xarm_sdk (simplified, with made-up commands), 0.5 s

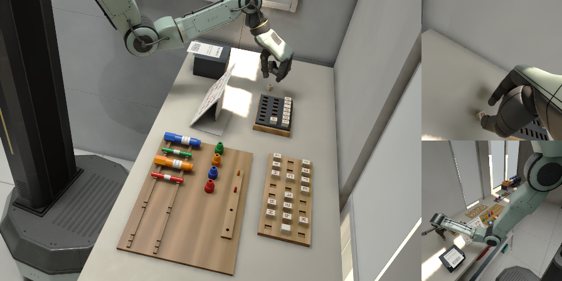R 613 335 60, 0 0 -100, 100 -7 0, 12, tips 20 34 148, 21 78 150, 8 52 90, -13 48 80. Base. Camera 767 -869 805, -20 72 -67, 93 36 11
arm.set_servo_cartesian([612.8, 335.4, 59.6, 179.9, -0.2, 85.9])
arm.set_gripper_position(85)
arm.move_thumb(19.6, 34.2, 148.5)
arm.move_index(20.5, 77.8, 149.7)
arm.move_middle(8.2, 52.0, 89.8)
arm.move_ring(-13.5, 48.4, 79.8)
base.move(0.0, 0.0, 0.0)

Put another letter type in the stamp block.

arm.set_servo_cartesian([612.8, 336.9, 52.0, 179.9, 0.2, 48.0])
arm.move_thumb(19.5, 33.7, 148.4)
arm.move_index(20.3, 77.7, 149.7)
arm.move_middle(8.2, 52.0, 89.9)
arm.move_ring(-13.4, 48.4, 80.1)
